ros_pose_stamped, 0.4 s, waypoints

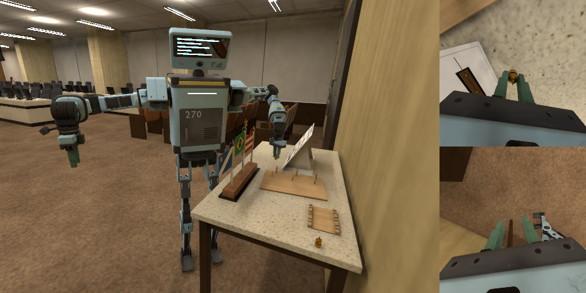R 356 -599 239, 0 0 -100, -100 -4 0, 38. L 126 524 66, 1 0 -100, -97 -25 0, 20. Base. Camera 1283 -308 568, -90 32 -31, 33 94 2
right_pose: {position: {x: 0.3560, y: -0.5995, z: 0.2387}, orientation: {x: -0.720, y: 0.694, z: -0.002, w: 0.001}}
right_gripper: {position: 0.0380}
left_pose: {position: {x: 0.1255, y: 0.5243, z: 0.0662}, orientation: {x: -0.792, y: 0.611, z: -0.002, w: 0.001}}
left_gripper: {position: 0.0197}
base: {forward: 0.0000, left: 0.0000, turn_left: 0.000}

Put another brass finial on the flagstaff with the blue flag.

right_pose: {position: {x: 0.3566, y: -0.5991, z: 0.2386}, orientation: {x: -0.720, y: 0.694, z: -0.001, w: 0.001}}
left_pose: {position: {x: 0.1399, y: 0.5010, z: 0.2184}, orientation: {x: -0.853, y: 0.521, z: -0.003, w: 0.003}}
left_gripper: {position: 0.0168}
base: {forward: 0.0000, left: 0.0001, turn_left: 0.000}
